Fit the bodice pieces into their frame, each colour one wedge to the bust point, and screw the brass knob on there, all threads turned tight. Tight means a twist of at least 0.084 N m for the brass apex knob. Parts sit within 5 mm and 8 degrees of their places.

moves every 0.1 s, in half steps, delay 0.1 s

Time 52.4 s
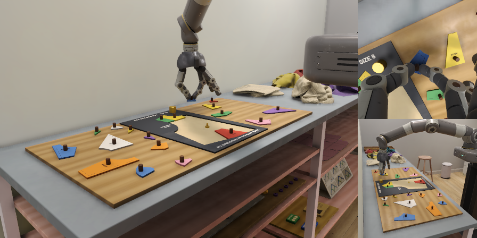C514 R513554559501599510593496536006t500483675i530605671m500512678r470605672e535454463

R496486422501442498500i500491504r500495502
R494496419499438498500
R494508421498438499500i500496502r500496501
R495516430498444499500
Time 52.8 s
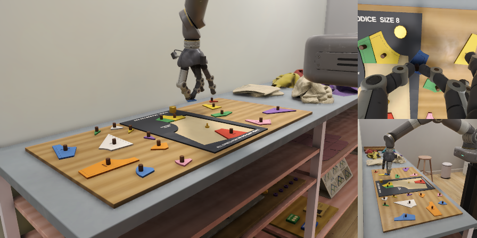C514 R511553540495599510563495578006t500483675i530595676m500512678r470597675e533433451

R498524449498460499500
R498532470500476500500
R499534487500490500500
R501532496
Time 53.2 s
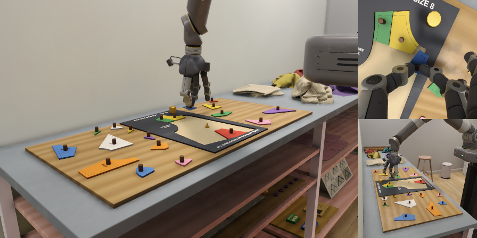C514 R511558532494599508545495589006t500483675i530595676m500512678r470594676e534429449

R500528500
R499522502
R500512500
hold
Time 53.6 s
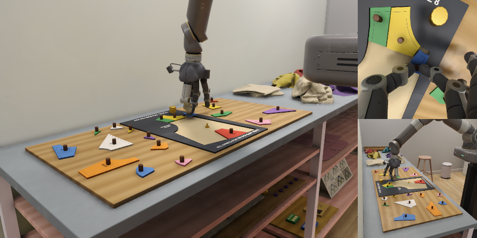C514 R511564532494599508545496589006t500483675i530595676m500512678r470594676e534433451

hold
hold
R502502501496500499500
R502504501492502500500
R501506502
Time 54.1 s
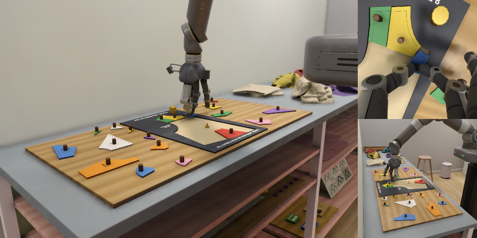C514 R511564532494600507545496589006t500483675i530595676m500512678r470594676e534434452

R500504500
R501506498
R500506500
R496506505
